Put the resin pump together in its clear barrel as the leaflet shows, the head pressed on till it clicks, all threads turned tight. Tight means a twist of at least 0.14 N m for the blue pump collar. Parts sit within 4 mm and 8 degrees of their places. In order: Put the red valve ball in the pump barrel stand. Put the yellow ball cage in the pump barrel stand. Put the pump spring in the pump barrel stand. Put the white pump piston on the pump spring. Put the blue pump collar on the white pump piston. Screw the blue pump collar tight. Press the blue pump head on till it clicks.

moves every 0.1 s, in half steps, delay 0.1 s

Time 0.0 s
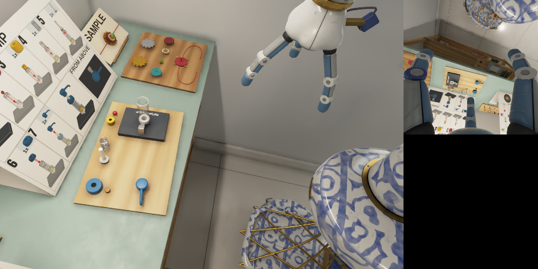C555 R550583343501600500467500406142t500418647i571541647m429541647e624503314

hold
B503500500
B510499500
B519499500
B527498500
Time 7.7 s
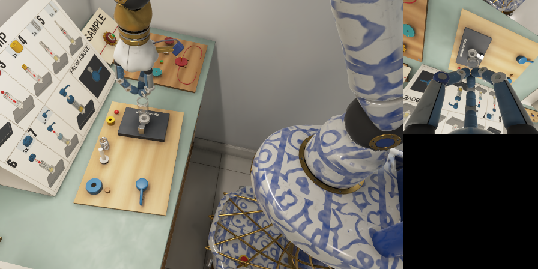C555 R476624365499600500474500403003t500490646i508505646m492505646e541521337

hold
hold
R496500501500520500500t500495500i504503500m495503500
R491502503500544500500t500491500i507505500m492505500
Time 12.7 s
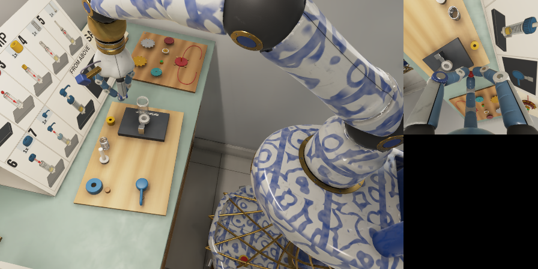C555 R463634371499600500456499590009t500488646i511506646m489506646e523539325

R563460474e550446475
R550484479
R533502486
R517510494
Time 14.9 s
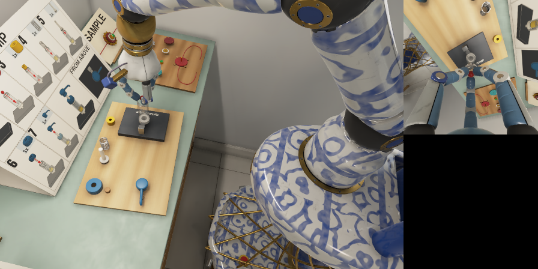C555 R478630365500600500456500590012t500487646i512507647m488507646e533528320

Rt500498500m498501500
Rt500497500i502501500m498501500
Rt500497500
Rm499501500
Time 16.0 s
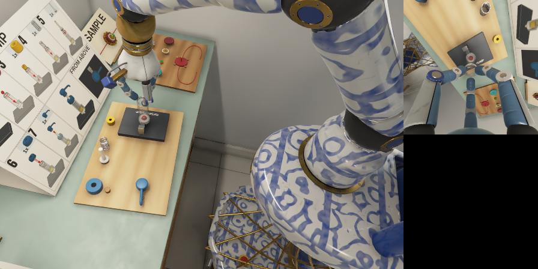C555 R477629365500600500456500590021t500481646i516509646m484509646e534528320

R442502500
R423534501
R422558501
R430574501
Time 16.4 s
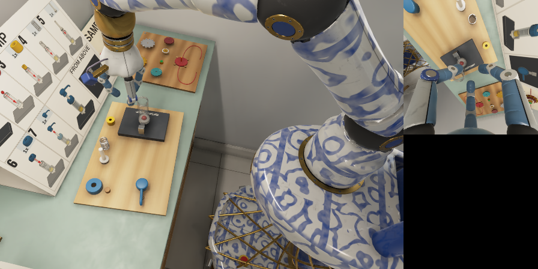C555 R466629365501600500456500590035t500474646i522513647m478513646e527535321

R446578499
R468566501
R485548501
R496528500e490516497
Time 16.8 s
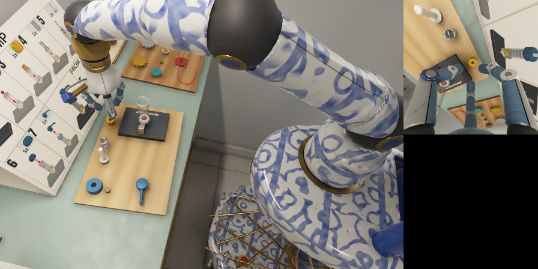C555 R455645365501600500456500590035t500474646i522513647m478513647e517549325

R497514499e496508495
R500504500e499502496
hold
hold
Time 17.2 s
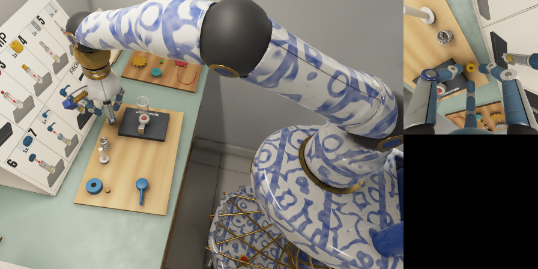C555 R454649365500600500456500590035t500474646i522513647m478513647e516552325

hold
hold
R501510502
R501518502
R501528502
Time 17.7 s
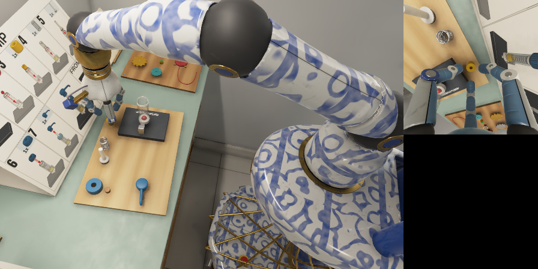C555 R454650365500600500456500590035t500474646i522513647m478513647e516552325

R501532502t500502500i498499500m502499500
R501526502t500508500i493496500m507496500
R500516500t500502500i498499500m501499500
R500508500t500504499i494496498m506496498
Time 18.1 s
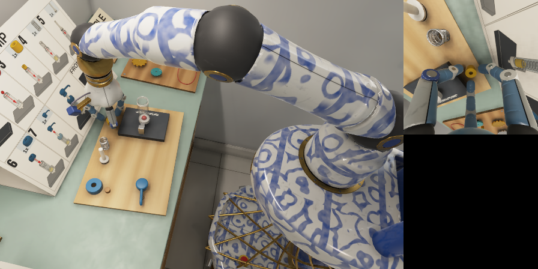C555 R454656366500600500456500590031t500477646i520512647m480512647e514555326

Rt500503500i497498500m503498500
Ri496498500m504498500
Rt500503501i497499501m503499501
Rt500501499i498499499m502499499
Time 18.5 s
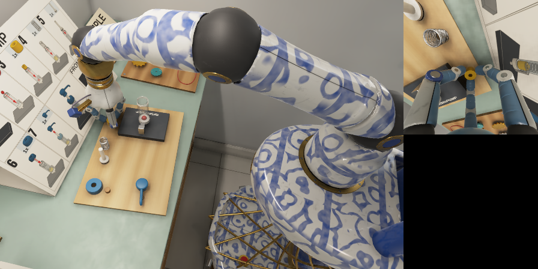C555 R454657366500600500456500590021t500481647i516509647m484509647e514556326

Rt500504497i494496496m506496496
Rt500507496i490494494m510494494
hold
R500496500t500507497
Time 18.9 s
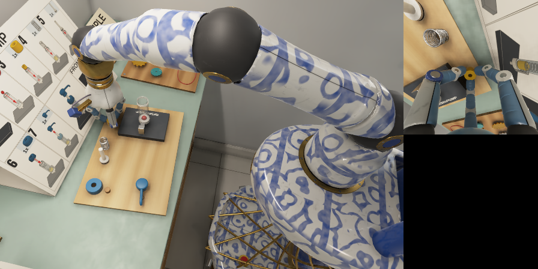C555 R454657366500600500456500590018t500482646i514508646m486508645e514556326

R500488500
R502474499
R504452500
R511432500
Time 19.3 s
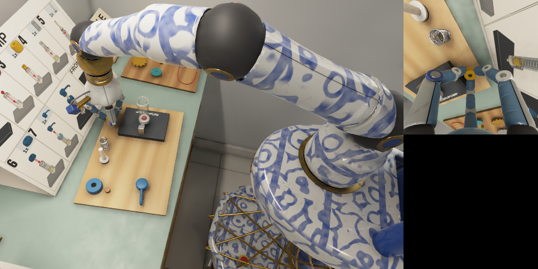C555 R454653366500600500456500590018t500482646i514508645m486508645e515554325

R523416500
R536410499
R553414499
R564426500e551434481
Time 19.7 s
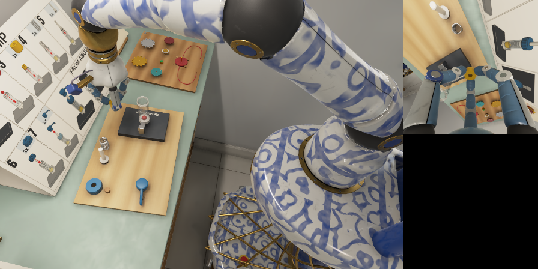C555 R460635365499600500456500590018t500482646i514508645m486508645e521542324

R571444501e551442481
R568462500
R556484501
R537504501
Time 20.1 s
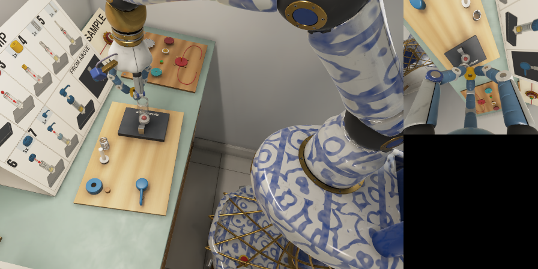C555 R474624365499600500456499590018t500482646i514508645m486508645e533529320

R517510500
R506508500
hold
hold
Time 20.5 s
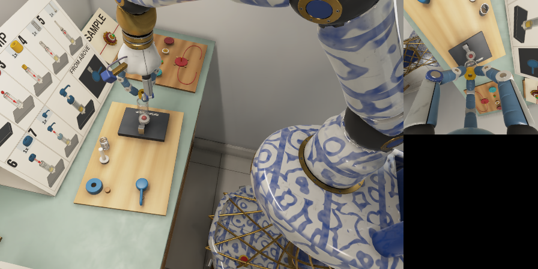C555 R478626365500600500456500590018t500482646i514508645m486508645e535526320

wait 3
R498506501
R496512500
R496514500
R497514499
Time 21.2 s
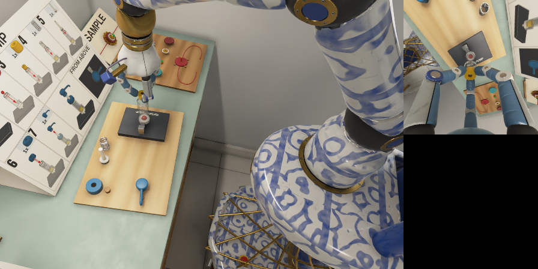C555 R478627365500600500456500590018t500482646i514508645m486508645e534527320

R499512498
R500508500
R500504500
R500502500i493495496m508495496
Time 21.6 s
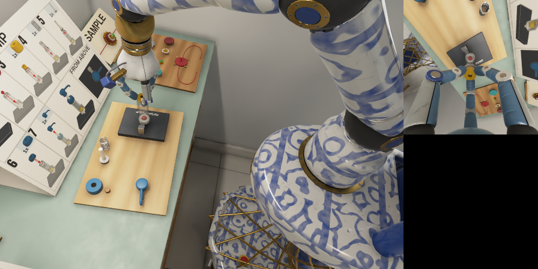C555 R477630365500600500456500590018t500482646i514508645m486508645e533528320

hold
hold
Rt500504499i496497498m504497498
Rt500501500i499500500m501500500
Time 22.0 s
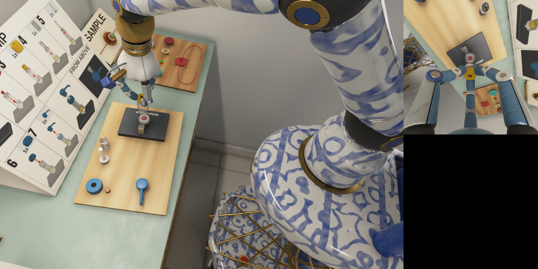C555 R477630365500600500456500590018t500482646i514508645m486508645e533528320

Rt500499500i501501500m499501500
Rt500498500i501501500m499501500
Ri502501500m498501500
Rt500497500i502501500m498501500
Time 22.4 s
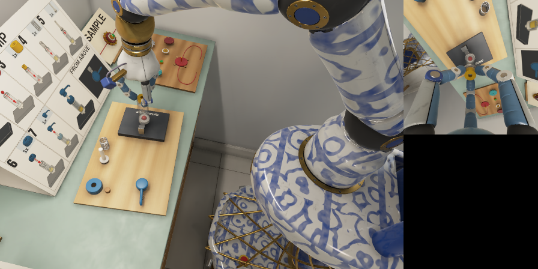C555 R477630365500600500456500590022t500480646i516509646m484509646e533528320

Ri502501500m498501500
Ri503502500m497502500
Rt500499500i503502500m497502500
Rt500499501i503502501m497502501
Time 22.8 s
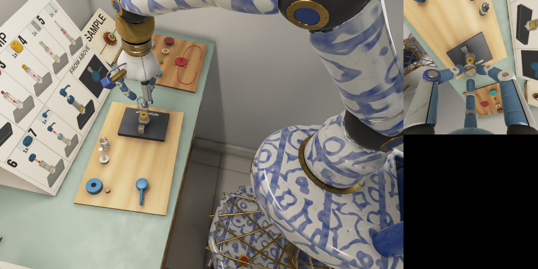C555 R477630365500600500456500590027t500477646i518510646m482510646e533528320

hold
Rt500499500
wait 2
R497490499t500499500i501501500m499501500
R493482492
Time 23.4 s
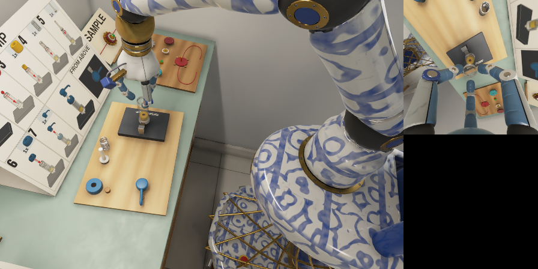C555 R477630365500600500456500590032t500476646i521512647m479512647e533528320

R476480477500494500500
R458484462500488500500
R443494449500484500500
R435508441500480500500
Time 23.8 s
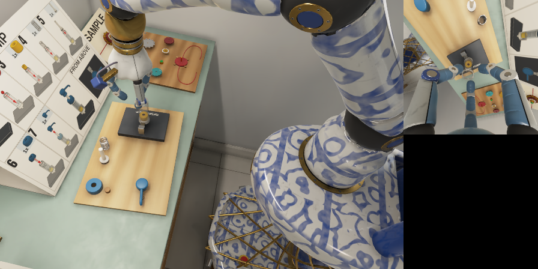C555 R472626361500600500452500588034t500475647i522513647m478513647e533529318

R433528442500476500500
R440544448499476503500
R453554460499476503500e468546488
R469558473499478503500
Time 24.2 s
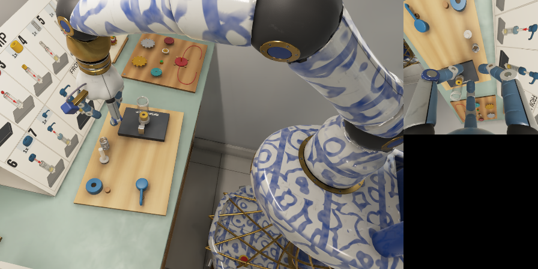C555 R458632349501600500438500579034t500475647i522513647m478513647e526537316

R484552487501482502500
R494538496500488500500
R499522498500494500500
R500510500
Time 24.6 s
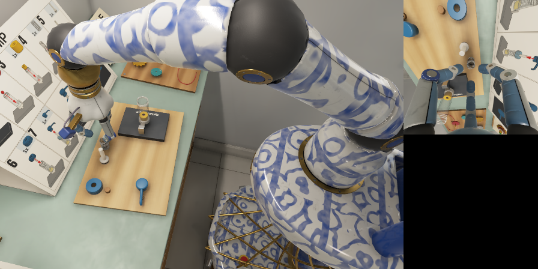C555 R454642345501600500428500570034t500475647i522513647m478513647e521545315

R500504500
hold
hold
hold
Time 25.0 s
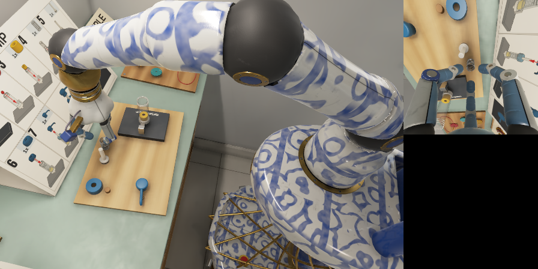C555 R454644345500600500428500569034t500475647i522513647m478513647e521545315

hold
R501504502
R501512502
R501522502
R501528502
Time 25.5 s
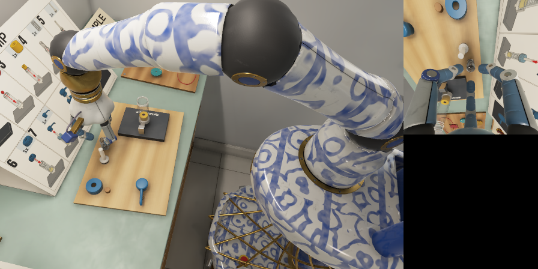C555 R454646345500600500428500569034t500475647i522513647m478513647e520546315

R501528502
R500524500t500503500i497498500m503498500
R500516500t500508500i493496500m507496500
R500510500t500502499i498499499m502499499
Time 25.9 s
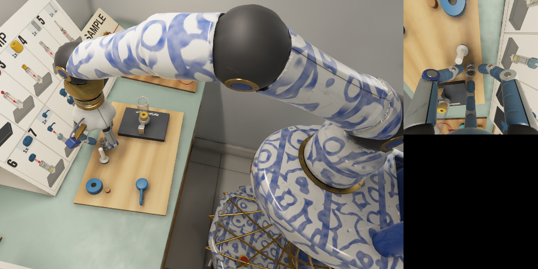C555 R454651345501600500428500569031t500477647i520512647m479512647e519548315

Rt500505498i493496497m507496497
Rt500504500i496498500m504498500
Rt500503501i497498501m503498501
Rt500497501i502501501m499500501
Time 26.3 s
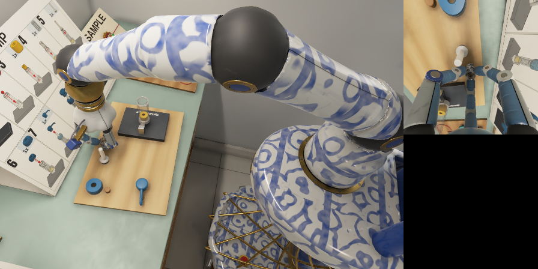C555 R454652345500600500428500569019t500482646i515509646m485509646e518549316

Rt500500499i498498498m502499498
Rt500505497i494496496m506496496
Rt500510497i489494495m511494495
Rt500509497
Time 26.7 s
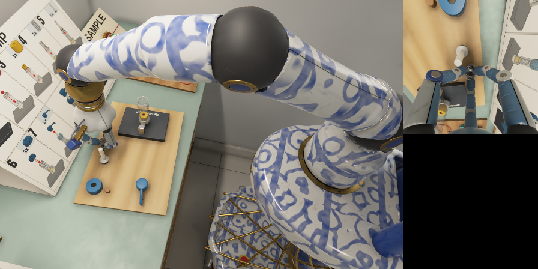C555 R454652345500600500428500569017t500482646i514508645m486508645e518549316

R500498500m509495496
R500486500
R503470501t500507497
R511446507
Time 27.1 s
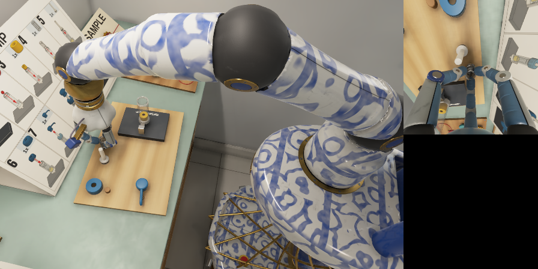C555 R454650345500600500428500569016t500483646i514508646m487508646e519548316

R519424516
R534412528
R547412540
R557420549e545442513
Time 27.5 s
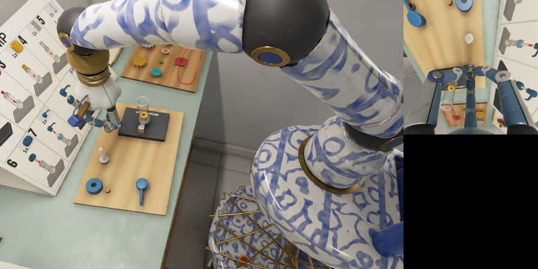C555 R459634350500600500428500569016t500483646i514508646m487508646e525538316

R562428558e546446515
R563444555e542454516
R559462550499500498500e536464516
R544486539
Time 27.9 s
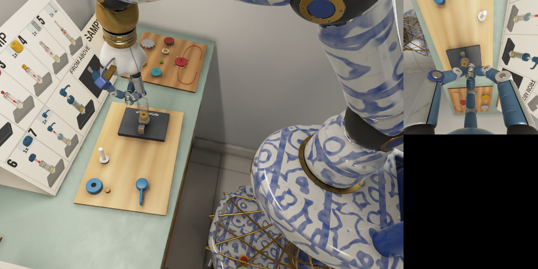C555 R472620361499600500428499569016t500483646i514508646m487508646e535526320

R527506526
R511512513
R504510505
hold
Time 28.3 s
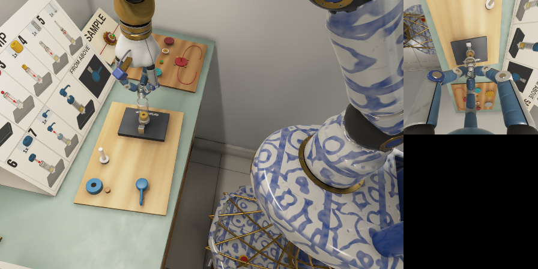C555 R477621365500600500428500569016t500483646i514508646m487508646e538524322

R500502500
hold
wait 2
R499504498
R500510496
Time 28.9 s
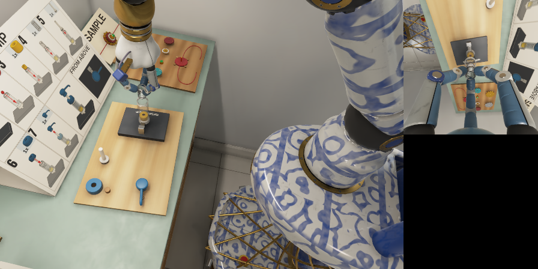C555 R477622365500600500428500569016t500483646i514508646m487508646e537524322

R500514496
R499514498
R500512500
R500514500
